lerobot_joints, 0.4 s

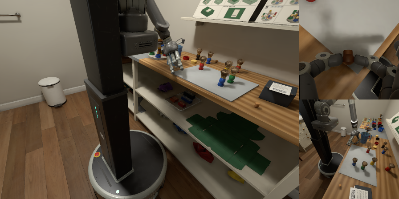R joints -68 54 -45 135 27 8 149, 450 8 898, 24 -48 -84, -82 -57 9, 20, tips 0 -24 157, 30 101 173, 0 19 160, -30 105 172. Torso joints 863. Base. Camera -310 -583 1226, 54 64 -55, 78 -63 3
{"j1.pos": -67.7, "j2.pos": 54.3, "j3.pos": -45.4, "j4.pos": 135.1, "j5.pos": 26.6, "j6.pos": 7.9, "j7.pos": 148.6, "grip.pos": 13, "thumb_x.pos": 0.0, "thumb_y.pos": -24.5, "thumb_z.pos": 157.4, "index_x.pos": 30.3, "index_y.pos": 101.0, "index_z.pos": 173.1, "middle_x.pos": 0.0, "middle_y.pos": 19.2, "middle_z.pos": 160.2, "ring_x.pos": -30.3, "ring_y.pos": 104.9, "ring_z.pos": 172.2, "t1.pos": 863.2, "forward.pos": 0.0, "left.pos": 0.0, "turn_left.pos": 0.0}

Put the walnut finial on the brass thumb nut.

{"j1.pos": -66.9, "j2.pos": 51.6, "j3.pos": -46.0, "j4.pos": 136.0, "j5.pos": 25.9, "j6.pos": 8.3, "j7.pos": 147.5, "grip.pos": 4, "thumb_x.pos": 0.0, "thumb_y.pos": -22.1, "thumb_z.pos": 156.6, "index_x.pos": 30.3, "index_y.pos": 100.8, "index_z.pos": 173.2, "middle_x.pos": 0.0, "middle_y.pos": 15.2, "middle_z.pos": 157.8, "ring_x.pos": -30.3, "ring_y.pos": 110.7, "ring_z.pos": 167.7, "t1.pos": 863.4, "forward.pos": 0.2, "left.pos": 0.0, "turn_left.pos": 0.0}
